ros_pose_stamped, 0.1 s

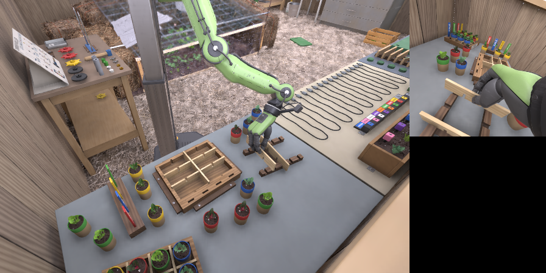R 300 -594 894, 3 -29 -96, -94 -33 7, 1, tips 15 38 125, 24 55 125, 6 54 126, -10 40 59. Base. Camera 29 -1103 1485, 8 71 -69, 99 -13 -2
pose: {position: {x: 0.2997, y: -0.5941, z: 0.8937}, orientation: {x: 0.809, y: -0.568, z: 0.097, w: 0.112}}
gripper: {position: 0.0012}
thumb: {thumb_x: 0.0151, thumb_y: 0.0379, thumb_z: 0.1247}
index: {index_x: 0.0236, index_y: 0.0546, index_z: 0.1251}
middle: {middle_x: 0.0061, middle_y: 0.0536, middle_z: 0.1261}
ring: {ring_x: -0.0098, ring_y: 0.0403, ring_z: 0.0589}
base: {forward: 0.0000, left: 0.0000, turn_left: 0.000}

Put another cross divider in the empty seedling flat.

pose: {position: {x: 0.3129, y: -0.5730, z: 0.9165}, orientation: {x: 0.843, y: -0.518, z: 0.104, w: 0.106}}
gripper: {position: 0.0001}
thumb: {thumb_x: 0.0168, thumb_y: 0.0529, thumb_z: 0.1196}
index: {index_x: 0.0219, index_y: 0.0483, index_z: 0.1235}
middle: {middle_x: 0.0055, middle_y: 0.0456, middle_z: 0.1223}
ring: {ring_x: -0.0098, ring_y: 0.0411, ring_z: 0.0572}
